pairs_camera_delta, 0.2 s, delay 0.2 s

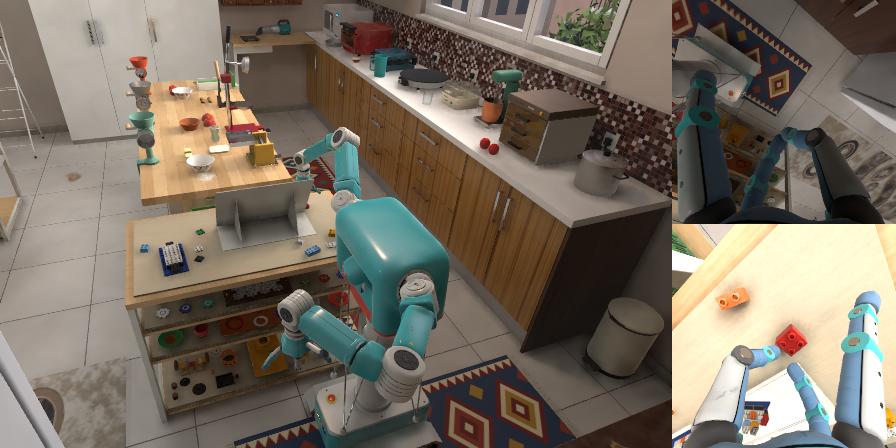R -161 -130 2199, -5 83 56, 48 51 -71, 16, tips 0 -15 123, 90 0 114, 0 14 123, -97 0 108. L -105 381 1217, -4 83 56, 17 55 -82, 0, tips 0 6 122, 87 0 116, 0 -5 122, -86 0 116. Base. Camera 1202, 4 -83 -56

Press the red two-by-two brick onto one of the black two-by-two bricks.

R: position x=+2 y=+0 z=-1 grip=+1 thumb thumb_x=+0 thumb_y=+0 thumb_z=+0 index index_x=+4 index_y=+0 index_z=-3 middle middle_x=+0 middle_y=+0 middle_z=+0 ring ring_x=+0 ring_y=+0 ring_z=+0 | L: position x=+0 y=+0 z=+0 thumb thumb_x=+0 thumb_y=-2 thumb_z=-2 index index_x=-1 index_y=+0 index_z=+0 middle middle_x=+0 middle_y=+2 middle_z=-2 ring ring_x=+0 ring_y=+0 ring_z=+0 | base forward=+0 left=+0 turn_left=+0.0
